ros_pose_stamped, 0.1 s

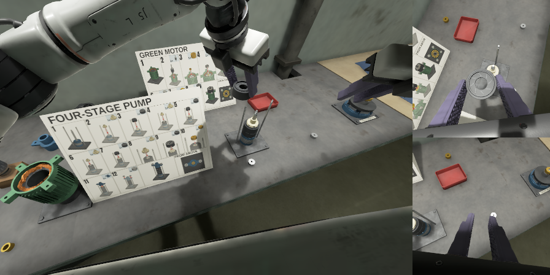R 409 -446 282, 52 -23 -82, -41 -91 0, 28. L 489 -171 287, 29 -41 -87, -82 -57 0, 57. Base. Camera 144 -12 529, 60 -10 -79, -16 -99 0
right_pose: {position: {x: 0.4090, y: -0.4463, z: 0.2815}, orientation: {x: 0.933, y: -0.200, z: 0.293, w: 0.061}}
right_gripper: {position: 0.0281}
left_pose: {position: {x: 0.4891, y: -0.1705, z: 0.2873}, orientation: {x: 0.857, y: -0.446, z: 0.230, w: 0.119}}
left_gripper: {position: 0.0570}
base: {forward: 0.0000, left: 0.0000, turn_left: 0.000}

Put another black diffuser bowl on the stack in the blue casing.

right_pose: {position: {x: 0.4090, y: -0.4464, z: 0.2815}, orientation: {x: 0.933, y: -0.200, z: 0.294, w: 0.060}}
left_pose: {position: {x: 0.5000, y: -0.2123, z: 0.2683}, orientation: {x: 0.831, y: -0.490, z: 0.229, w: 0.133}}
left_gripper: {position: 0.0474}
